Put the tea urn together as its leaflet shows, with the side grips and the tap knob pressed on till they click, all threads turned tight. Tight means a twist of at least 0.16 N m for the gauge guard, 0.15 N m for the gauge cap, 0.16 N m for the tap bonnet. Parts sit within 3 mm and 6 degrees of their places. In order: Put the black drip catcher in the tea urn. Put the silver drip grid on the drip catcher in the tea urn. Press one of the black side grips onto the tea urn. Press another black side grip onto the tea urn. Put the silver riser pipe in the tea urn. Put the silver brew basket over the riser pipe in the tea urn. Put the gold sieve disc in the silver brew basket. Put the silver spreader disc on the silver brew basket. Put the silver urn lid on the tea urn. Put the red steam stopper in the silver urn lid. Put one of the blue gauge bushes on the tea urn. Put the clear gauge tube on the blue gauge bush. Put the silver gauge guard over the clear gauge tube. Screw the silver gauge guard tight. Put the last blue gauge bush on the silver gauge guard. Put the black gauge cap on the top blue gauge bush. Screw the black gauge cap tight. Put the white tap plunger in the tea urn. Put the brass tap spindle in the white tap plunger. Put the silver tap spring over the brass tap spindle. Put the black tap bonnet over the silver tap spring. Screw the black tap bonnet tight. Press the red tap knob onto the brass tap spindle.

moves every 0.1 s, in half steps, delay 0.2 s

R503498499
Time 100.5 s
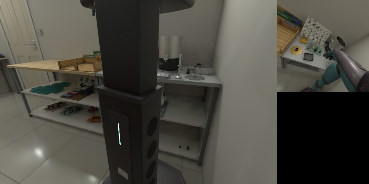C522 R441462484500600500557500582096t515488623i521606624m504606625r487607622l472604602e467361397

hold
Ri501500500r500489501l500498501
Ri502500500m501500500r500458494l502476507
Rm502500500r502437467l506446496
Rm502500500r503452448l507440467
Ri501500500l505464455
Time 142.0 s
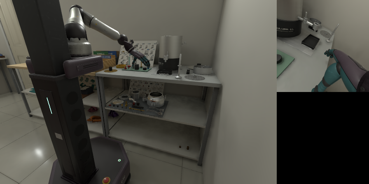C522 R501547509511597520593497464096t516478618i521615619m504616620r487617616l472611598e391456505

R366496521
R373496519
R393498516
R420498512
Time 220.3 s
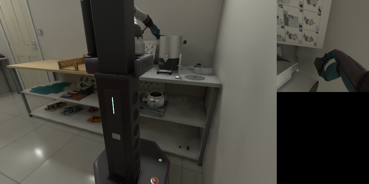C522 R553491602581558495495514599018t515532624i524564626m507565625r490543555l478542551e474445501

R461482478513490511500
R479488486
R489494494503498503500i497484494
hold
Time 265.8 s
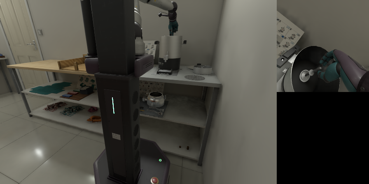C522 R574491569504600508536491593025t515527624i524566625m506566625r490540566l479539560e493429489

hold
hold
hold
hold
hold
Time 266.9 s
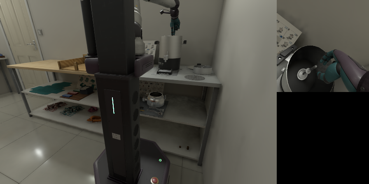C522 R578487566504600508536492593032t515523624i524570625m506570625r490540566l479539560e496427487

R607488406497500501500e576508488
R607514406497500503500e579514492
R601548412e577522497
R591574422497500501500
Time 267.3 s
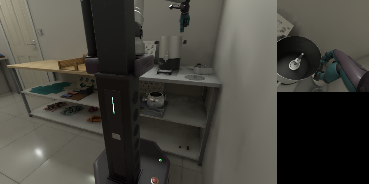C522 R595482552503600506536493593032t515523624i524570625m506570625r490540566l479539560e507427485

R579598432497500501500
R568612439496500501500
R561622445
R558626448497500501500e564552510
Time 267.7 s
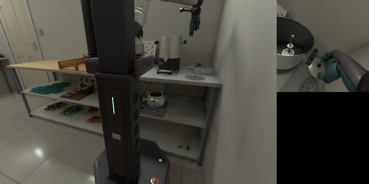C522 R610492539502600504536495593032t515523624i524570625m506570625r490540566l479539560e519431485

R556626450497500501500e567558509
R556626450e569564507
R556626450497500501500
R556626450
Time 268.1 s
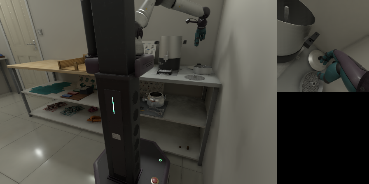C522 R620512531501600502536498593032t515523624i524570625m506570625r490540566l479539560e530439486

R553622453497502501500
R547612457
R532592469e546558497
R517566483
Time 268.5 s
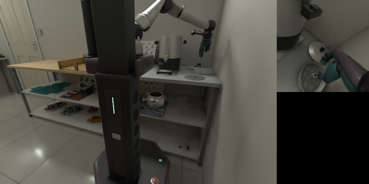C522 R630533523500600501536499593032t515523624i524570625m506570625r490540566l479539560e542450486

R505538491
hold
hold
R498500499
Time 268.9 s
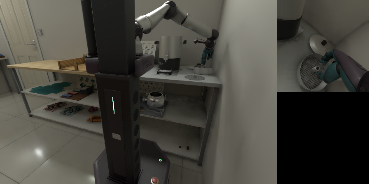C522 R634546520500600500536500593032t515523624i524570625m506570625r490540566l479539560e548457485

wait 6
R496498499
hold
hold
hold
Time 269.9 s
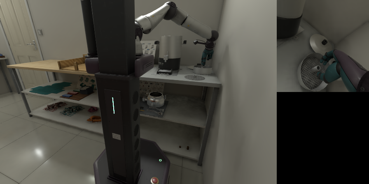C522 R634547519500600500536500593032t515523624i524570625m506570625r490540566l479539560e548458485

R498506499
R498516499
R496528499500498500500
R496534499t500505500i500496500m500495500
R496532499
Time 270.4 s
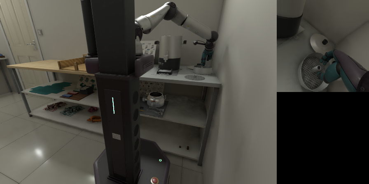C522 R634548520500600500536500593032t515523624i524570625m506570625r490540566l479539560e548458485

R498524499t500505500i500496500m500495500
Rt500504500i500496500m500495500
Rt500504500m500495500
Rt500504500i500496500m500495500
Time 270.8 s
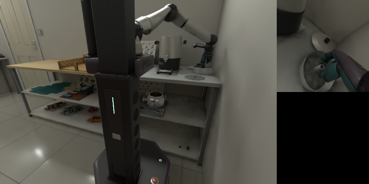C522 R634554520500600500536500593022t515528624i524566625m506565625r490540566l479539560e550460485

Rt500504500i500496500m500495500
Rt500502500i500496500m500500499
Ri499500500m500498499
Rt500508498i499498499m500495498r500500499l500500499
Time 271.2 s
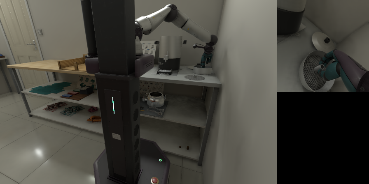C522 R634554520500600500536500593015t515531625i524561625m506561626r490540566l479539560e550461485

Rt501514495i499495498m500492497r500500497l500500497
Rt501515495i499494498m500492497l501500497
Ri499493498m499491496r500500497
Rt502514496r500500497l501501497
Rt502515495
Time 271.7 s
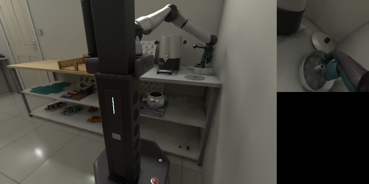C522 R634554520500600500536500593012t515533624i524561625m507560625r490540564l479539557e550461485

R498488499m500492497r500500497l500500498
R498468499t502516495r500500497l500500498
R493438502i498492498l500500498
R487404508r499501497l500501498e466454505
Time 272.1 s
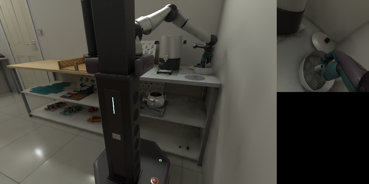C522 R634553520500600500536500593012t516534624i524561625m506559625r491540560l479540554e550461485

R480378514
R474362521
R471356522t500515495i499491497r500501499l500501499
R469354523e448440499
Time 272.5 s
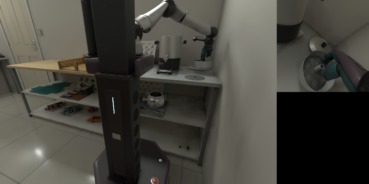C522 R632539521500600500536500593011t516534624i523562626m506559625r490541557l479541552e545454486

R469356521
R469356523r500502499
R469356523
R469354523e459460490
